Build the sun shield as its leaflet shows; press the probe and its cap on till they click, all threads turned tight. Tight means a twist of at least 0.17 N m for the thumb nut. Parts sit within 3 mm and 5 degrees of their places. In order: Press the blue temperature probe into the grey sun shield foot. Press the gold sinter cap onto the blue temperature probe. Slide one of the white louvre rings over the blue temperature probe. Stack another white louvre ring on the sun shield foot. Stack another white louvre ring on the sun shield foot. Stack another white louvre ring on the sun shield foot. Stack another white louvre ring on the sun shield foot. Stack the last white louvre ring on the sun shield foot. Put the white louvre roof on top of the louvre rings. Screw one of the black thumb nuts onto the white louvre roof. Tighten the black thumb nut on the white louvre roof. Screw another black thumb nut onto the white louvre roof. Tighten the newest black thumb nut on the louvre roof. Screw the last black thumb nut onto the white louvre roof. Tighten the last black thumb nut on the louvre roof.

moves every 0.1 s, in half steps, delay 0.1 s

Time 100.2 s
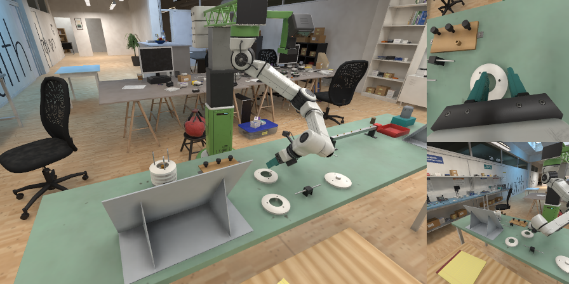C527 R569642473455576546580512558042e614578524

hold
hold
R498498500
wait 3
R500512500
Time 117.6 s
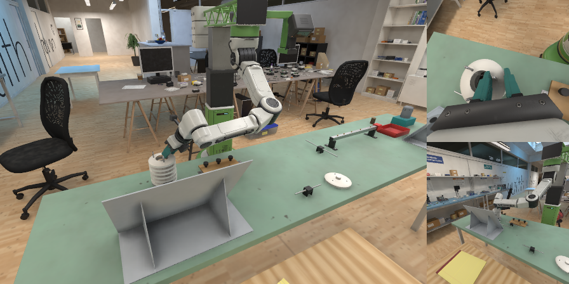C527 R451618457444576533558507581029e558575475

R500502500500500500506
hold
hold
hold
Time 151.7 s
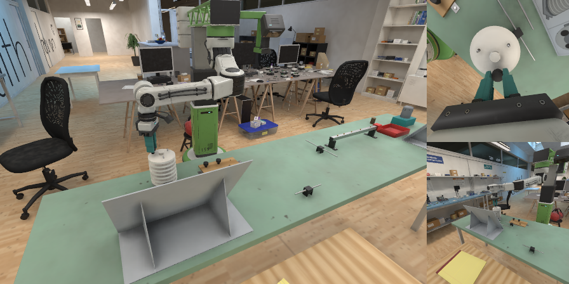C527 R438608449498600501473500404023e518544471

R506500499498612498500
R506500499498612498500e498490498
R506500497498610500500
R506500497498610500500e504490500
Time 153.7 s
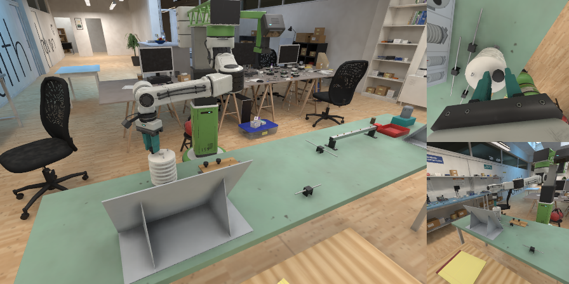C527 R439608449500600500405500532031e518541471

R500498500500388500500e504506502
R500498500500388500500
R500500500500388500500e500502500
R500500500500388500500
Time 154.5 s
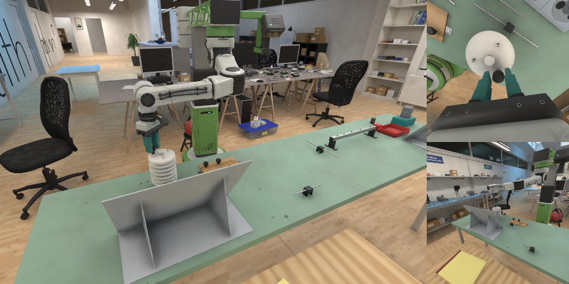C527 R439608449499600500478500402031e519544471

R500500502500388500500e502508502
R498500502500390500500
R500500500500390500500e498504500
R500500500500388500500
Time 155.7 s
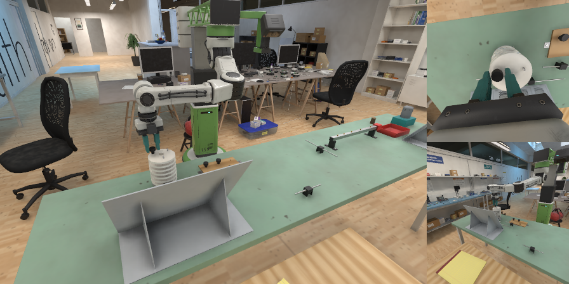C527 R439608449500600500575500566031e518551472

R500498500500388500500
R500500500500390500500e498512502
R500500500500398500469
R500498500500434500500
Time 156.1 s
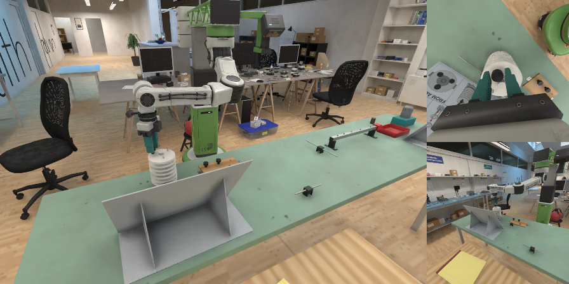C527 R439608449500600500502500600031e517553473

hold
hold
hold
hold
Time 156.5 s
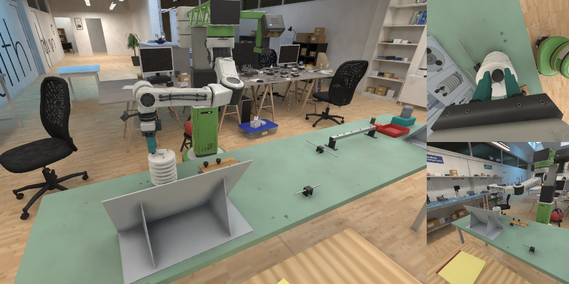C527 R439608449500600501483500599024e517554473

hold
hold
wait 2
R500500500500546500500e502488498
R500500500500592500500
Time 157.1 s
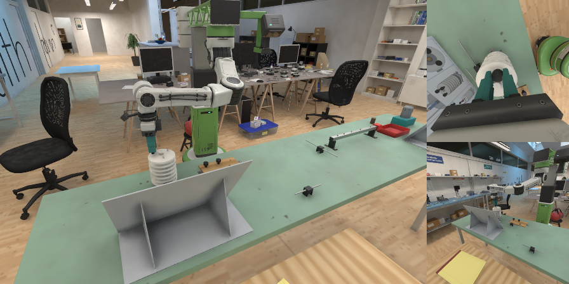C527 R439608449500600501496499600023e517553473

R500500500498610500500
R500500500498612500500e502484496
R500500500500612500500
R500500502500610500500e504484498
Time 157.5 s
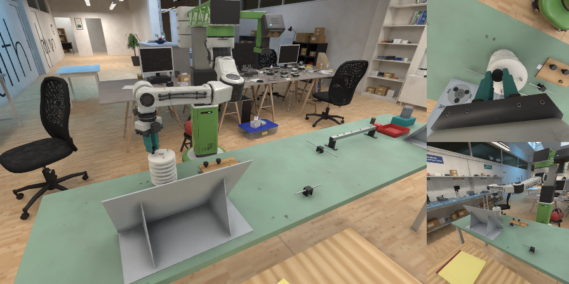C527 R439608449500600500571500570023e518550472

R500500502498610500500
R500500502500612500500
R502498502500612500500e504486498
R502498504500612500500
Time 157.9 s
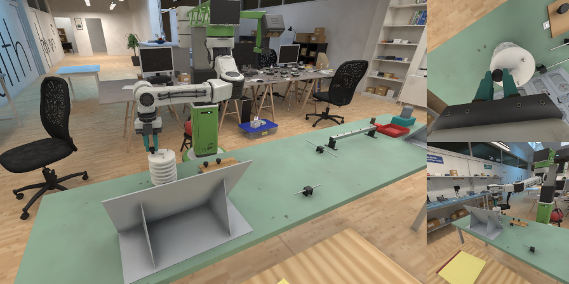C527 R438608449500600499600500494023e518547472

R502498504500612500500
R502498504500612500500e506490499
R502498504500612500500
R504498502500612498500
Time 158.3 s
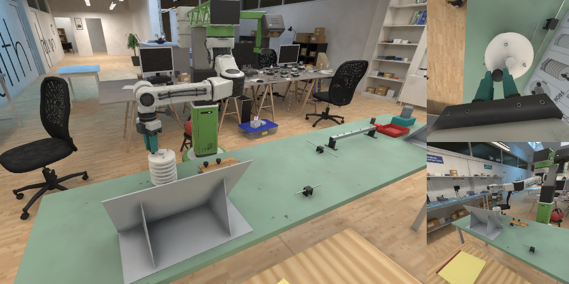C527 R438608449499600499562500422023e518546472

R504498502500612498500e504490500
R504498502500610498500
R504498502500610498500e498490498
R504498502500612498500
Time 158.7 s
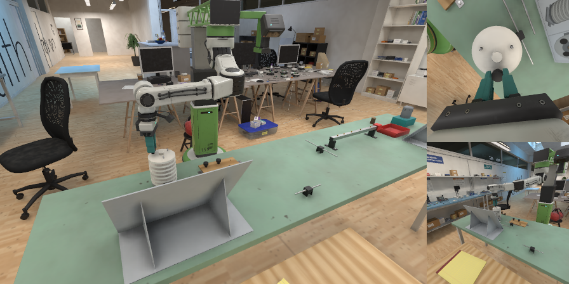C527 R438608449499600500484500401023e518544471

R506498499500612498500e504488500
R506498499498610500500
R506498499498610500500
R504498500498612500500e498490498
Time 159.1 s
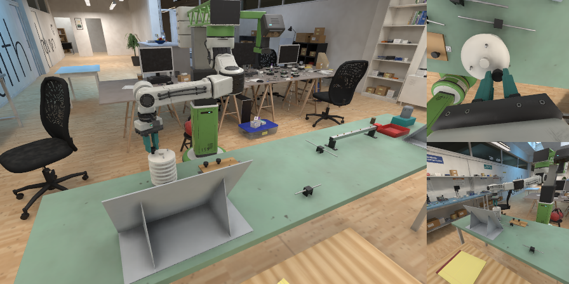C527 R438608450499600501416500446023e518543471

R504498498498612500500
R504498498498612500500
R504498498498610500500e504490500
R504498498498610500500
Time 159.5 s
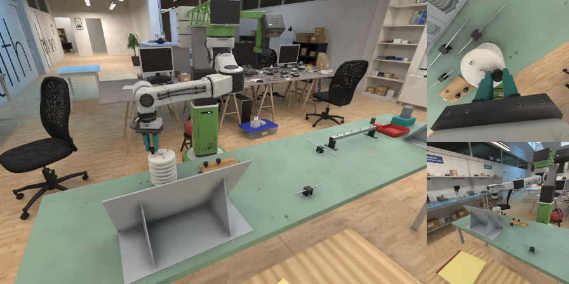C527 R438608450500600501404500527023e517541471

R502498498498612500500
R502498498500604500510e502492500
R502498498500564500508
R502498498500524500500
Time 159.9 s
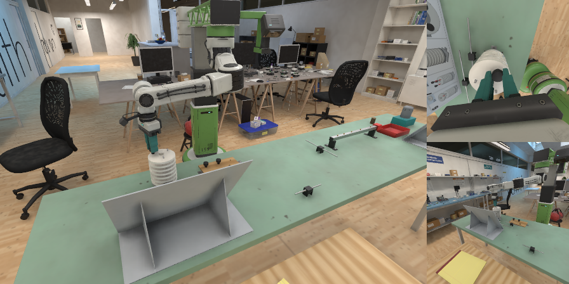C527 R439608449501600501443500582023e517540471

hold
hold
R500498500
R500498502500492500500
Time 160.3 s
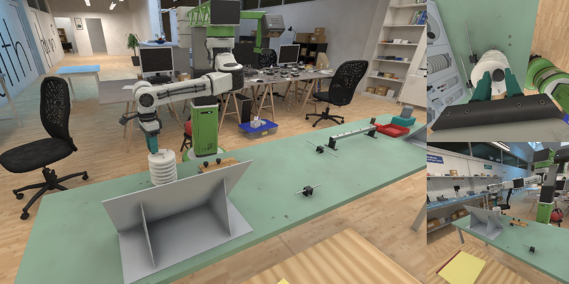C527 R439608449501600501444500583031e517540471

R500500502500452500500
R500500500498410500500
R498500500498392500500e500500500
R498500502500390500500
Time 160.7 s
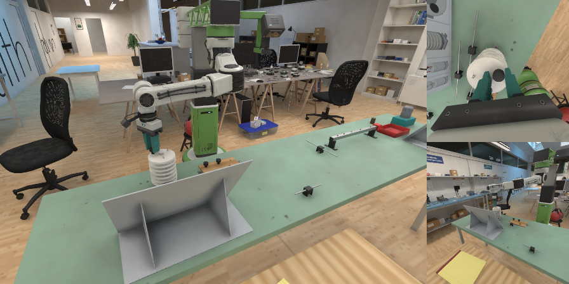C527 R439608449500600500409500542031e518541471

R500498500500390500500
R500500500500388500500e504506502
R500500500500388500500
R500498500500388500500e500502500
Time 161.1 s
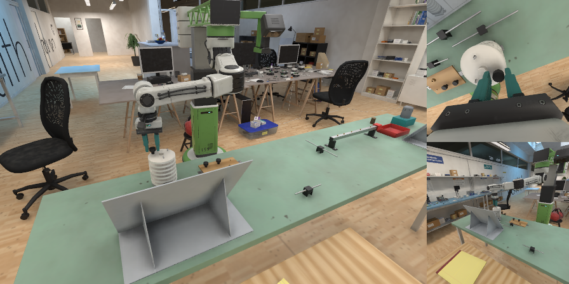C527 R439608449500600501408500460031e518542471

R500498500500388500500
R500498500500390500500
R500500500500390500500e500502500
R500500502500388500500
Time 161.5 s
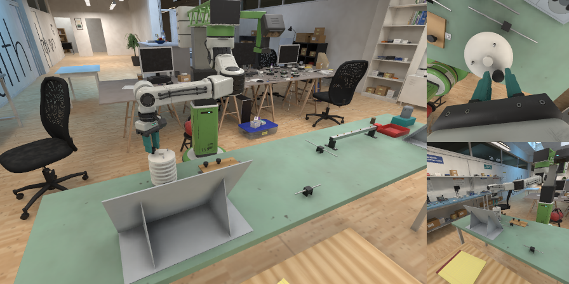C527 R439608449499600500468500405031e518544471

R500500502500388500500
R500500500500388500500e502508502
R500498500500390500500
R500498500500390500500e498504500
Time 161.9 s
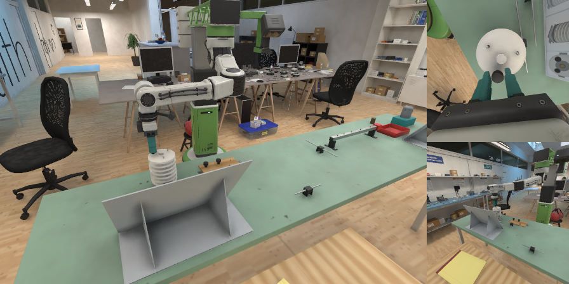C527 R439608449499600499549500413031e519545472

R500500500500388500500
R500500500500388500500e498504500
R500500502500390500500
R500498500500390500500
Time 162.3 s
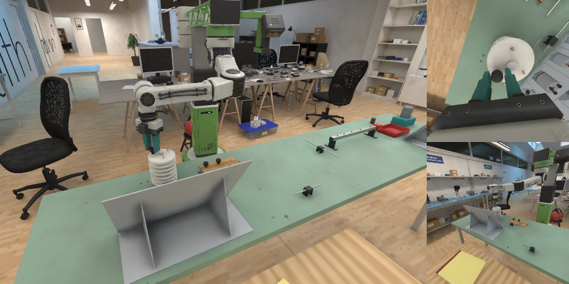C527 R439608449500600499597500478031e518547472

R498500500500388500500e498510502
R500500500500388500500
R500500500500388500500e500510502
R500500502500388500500
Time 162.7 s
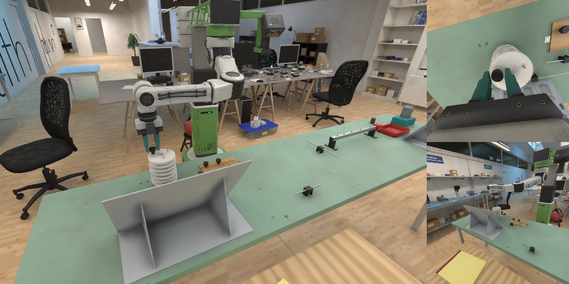C527 R439608449501600499582500558031e518549472

R500498502500390500500e500510502
R500498500500390500500
R500500500500388500500
R500500502500396500469e498512502
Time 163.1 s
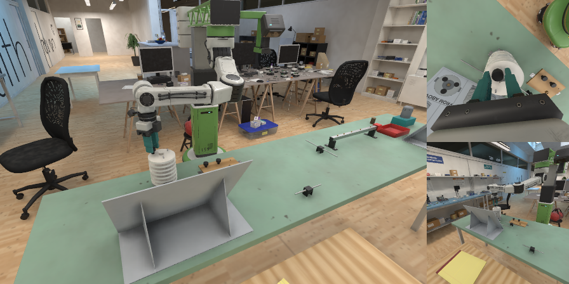C527 R439608449501600500512500599031e517553473

R500498500500434500500
hold
hold
hold
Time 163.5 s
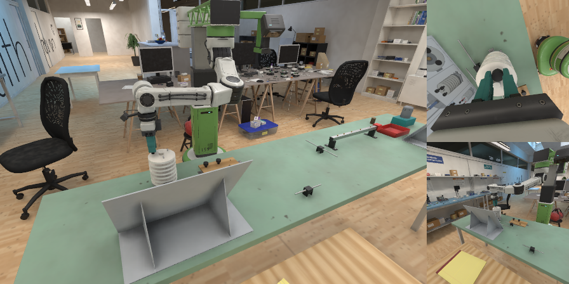C527 R439608449501600501483499599024e517553473

hold
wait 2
R500500500498546500500
R500500500498592500500e504486498
R500500500500610500500
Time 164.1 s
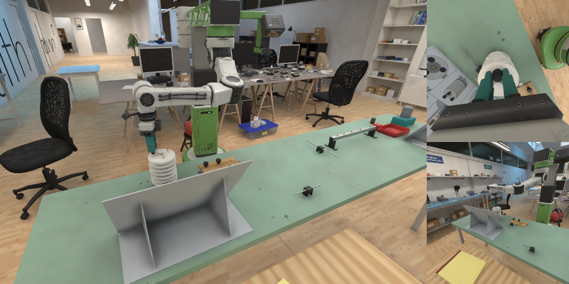C527 R439608449501600500517500599023e517552473

R500500500500612500500
R500500502500612500500e504486498
R500500502500612500500
R500500502500612500500e504484498
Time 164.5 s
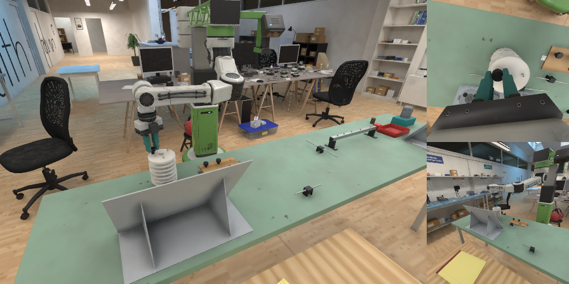C527 R438608449501600500584500553023e517549472

R500500502500610502500
R502500502500610502500
R502500502500612500500e506490499
R502500504500612500500
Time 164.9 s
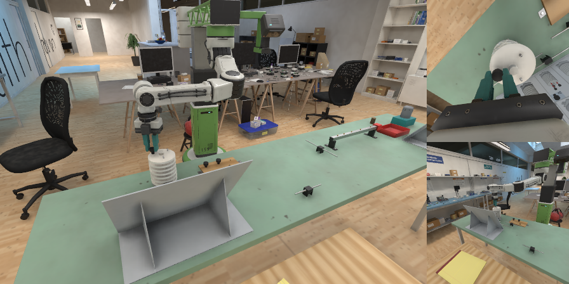C527 R438608449500600499596500473023e518547472

R502500504500612500500e502486498
R502500504500612500500
R504500502500612498500
R504500502500612498500e498492498
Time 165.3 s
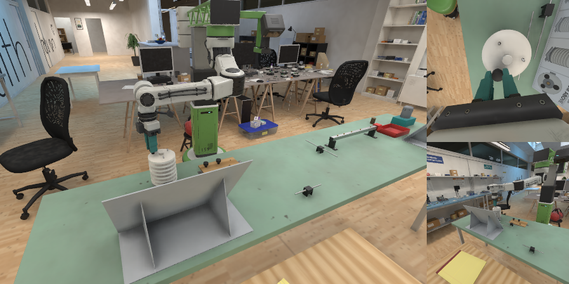C527 R438608449499600500544500410023e518545471

R504500502500610498500
R504500502500610498500
R504500502500612498500e498488498
R506500499498612498500
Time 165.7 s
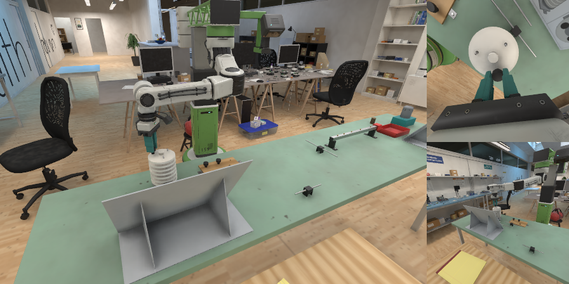C527 R438608449499600501463500407023e518543471

R506500499498610500500
R506500499500610500500e504490500
R504500500498612500500
R504500500498612500500
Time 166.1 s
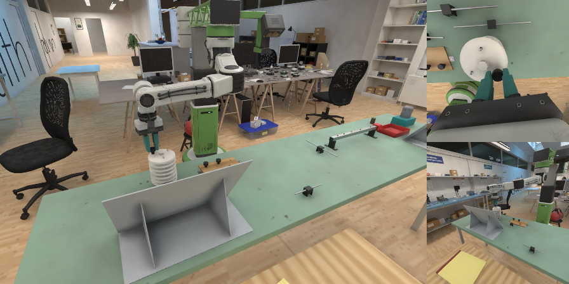C527 R438608450499600501406500465023e518542471

R504500498498610500500e502496500
R504498498498610500500
R504498498498612500500e498492498
R502498498500612500500
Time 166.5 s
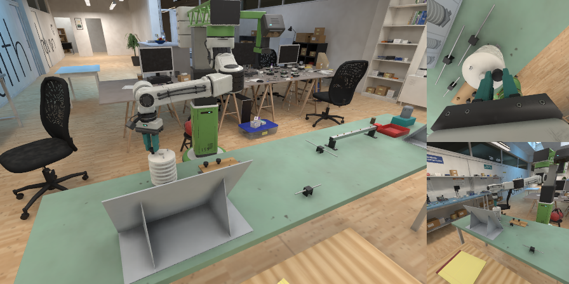C527 R438608450500600501411500546023e518541471

R502498498500604500510
R502498498500564500508e502492500
R502498500500522500500
hold
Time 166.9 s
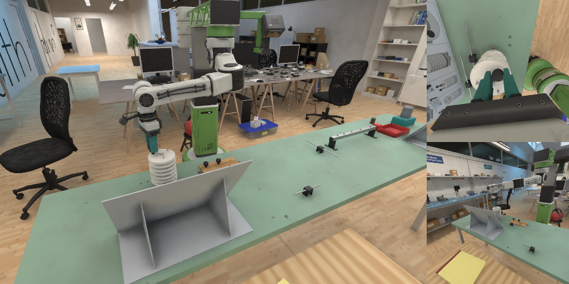C527 R439608449501600501444500583034e517540471

R500500500500492500500
R500500500500456500500
R500500500500416500500
R500498500500396500500e500502500
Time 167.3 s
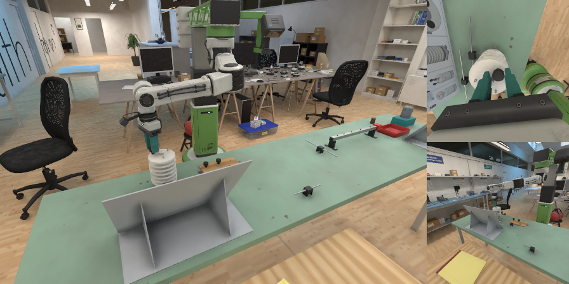C527 R439608449501600501421500561031e518541471

R498498500500392500500
R498500500500392500500
R500500500500392500500e504506502
R500500502500394500500
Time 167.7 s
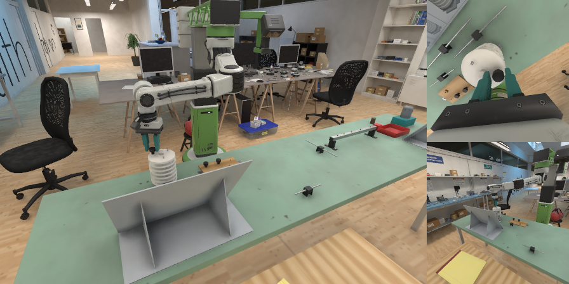C527 R439608449500600501401500484031e518542471

R500498502500394500500e502498500
R500500500500392498500
R500498498500392498500
R500500500500394500500e498506500
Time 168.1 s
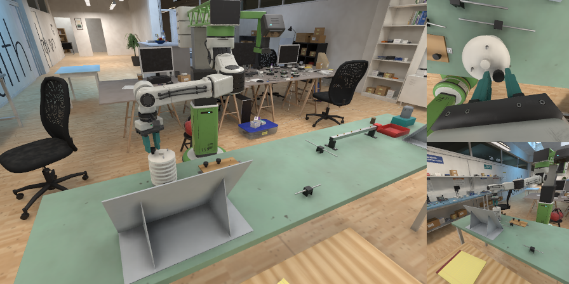C527 R438608449499600501443500418031e518543471

R500500500500394500500
R500500502500392500500
R500500502500392500500e500504500
R500498500500392500500
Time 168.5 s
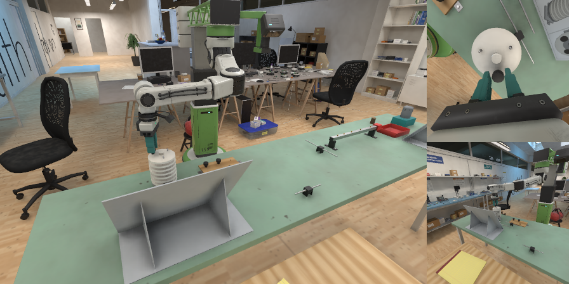C527 R439608449499600500520500402031e519544471

R500498500500394500500
R500500500500394500500e496508500
R500500500500400500469
R500500500500438500500
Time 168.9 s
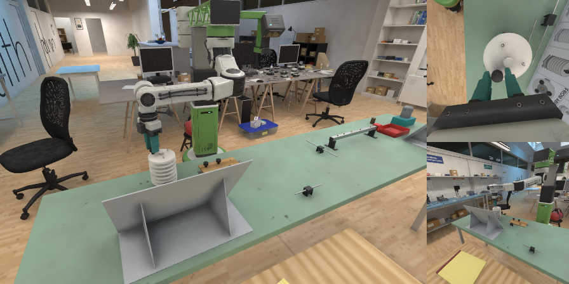C527 R439608449499600499583500444031e518546472

R500500502500478500500
hold
R502498500
hold
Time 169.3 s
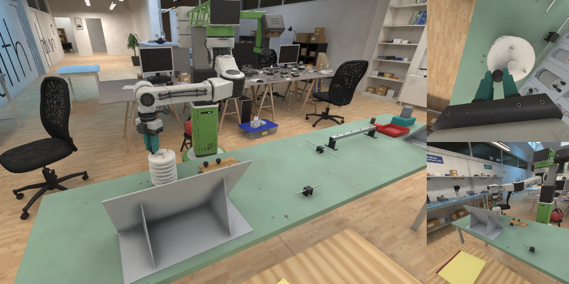C527 R438608449499600499588500453023e518547472

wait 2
R502498500500542500500e500490498
R502498500500584500500
R502498500500600500500
R502498500500602500500e500488498
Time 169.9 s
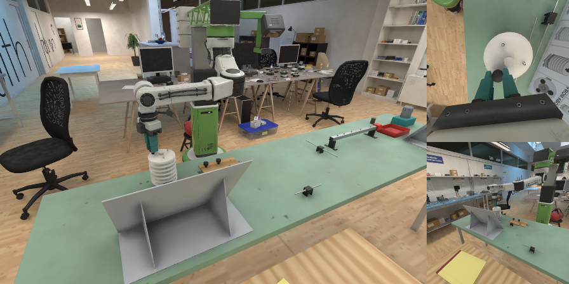C527 R438608449499600500556500417023e518546472

R502498500500602500500
R502498500500602500500
R502498500500602500500e502494500
R502498500500602500500
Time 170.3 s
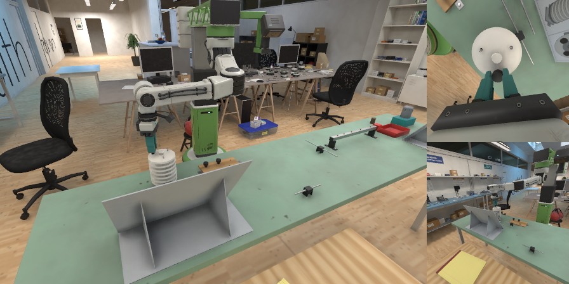C527 R438608449499600500484500401023e518544471

R502498500500602500500e498488498
R502498502500602500500
R502498502498602500500
R502498502498602500500e502496500
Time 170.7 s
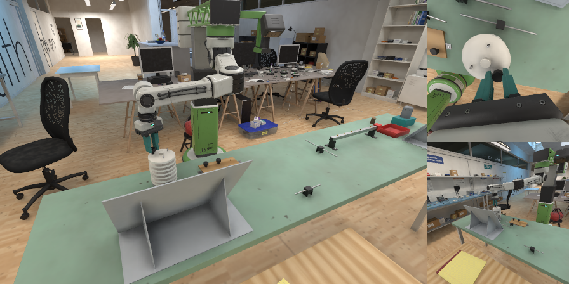C527 R438608449499600501421500439023e518543471

R502498502500602500500
R502498502500602500500e498490498
R502498502500602500500
R502498502500602500500
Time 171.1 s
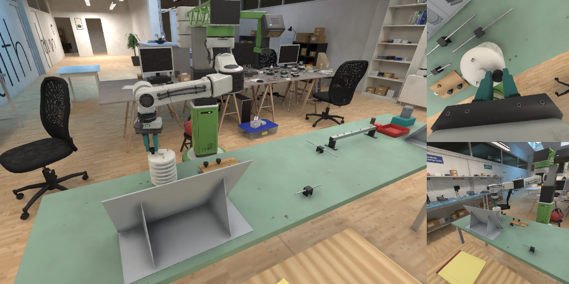C527 R438608449500600501401500510023e517541471

R502498502500602500500e502492500
R504498502500596500500
R504498502500562500500
R504498500500526500500
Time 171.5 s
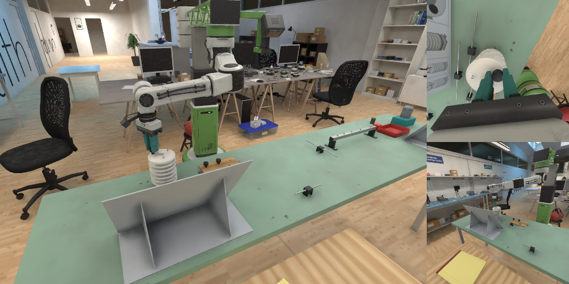C527 R438608449500600500425500566023e518541471

R502498500
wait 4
R502498500500502500511
hold
hold
hold
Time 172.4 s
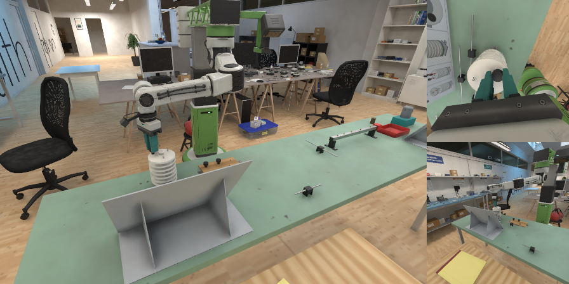C527 R438608449500600500427500568023e518541471

hold
hold
hold
hold
R500480500
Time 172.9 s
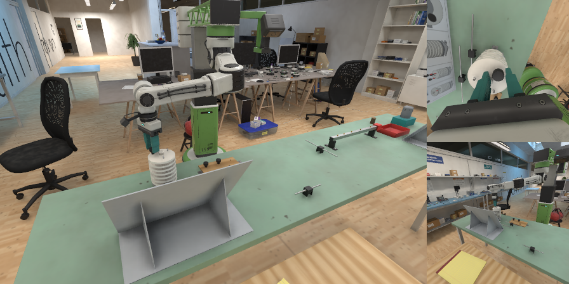C527 R439608449500600500427500568034e518541471

R502460502500496500508
R519446512500480500500e520468500
R539444524500460500500e541468503
R556464536500440500500e561476509
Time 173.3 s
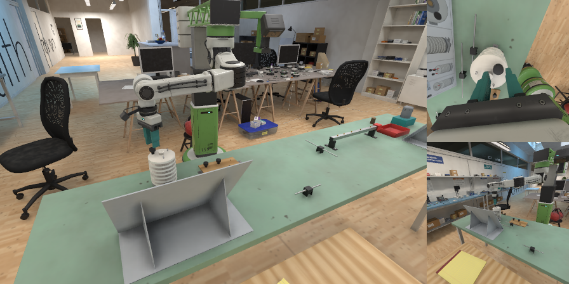C527 R442600451500600500420500560042e523535471

R567492543502426500500
R572510546502420500500
R570516546500418500500
R567530545500416500500e571514526
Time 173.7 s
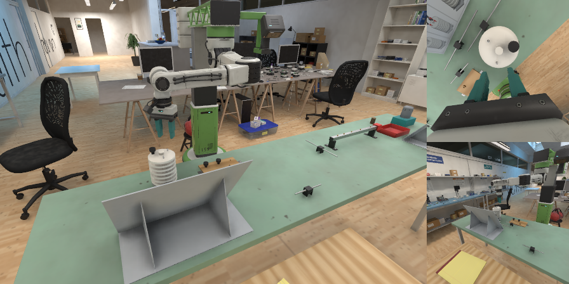C527 R456598460499600500400499509042e539536475

R565542543502416500500e568520529
R563546541502418500500e562530531
R565546541502418498500e560530533
R565544541500418498500
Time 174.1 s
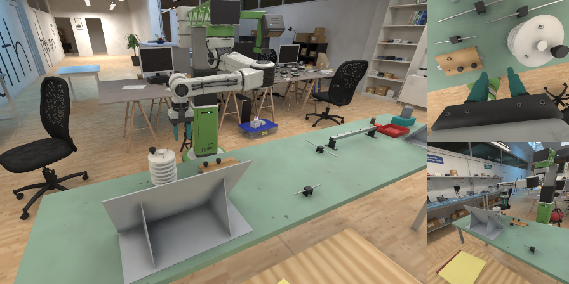C527 R470607469499600500414499449042e554541482

R563544541500418500500
R563546541500418500500
R563546539502418500500
R563544541502418500500e557538560
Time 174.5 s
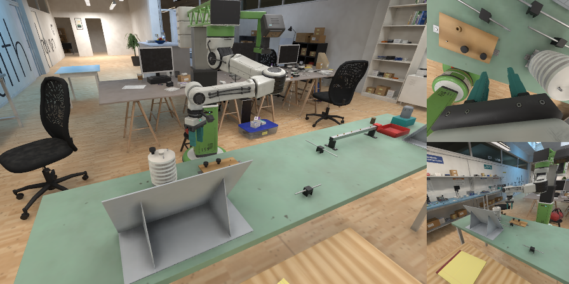C527 R484617478499600500459499409042e568551493

R565544541500418498500
R565544541500418498500
R563546539500420500500
R556554536500426500500
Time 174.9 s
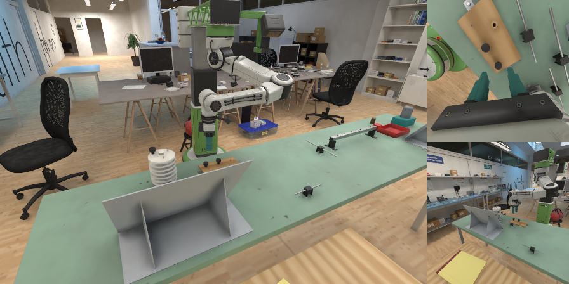C527 R499627486500600500520500402042e580560509

R546560531502438500500
R528554519502462500500
R513540509500484498500e504516518
R502522502
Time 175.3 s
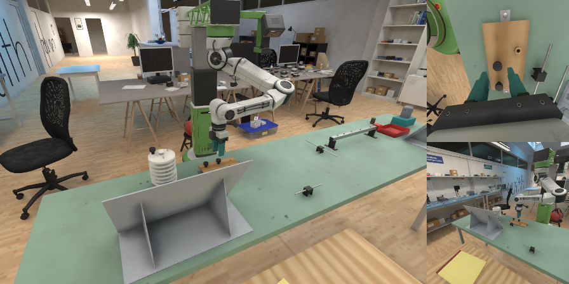C527 R507639492499600500555501417042e584568520

hold
hold
hold
R500512500
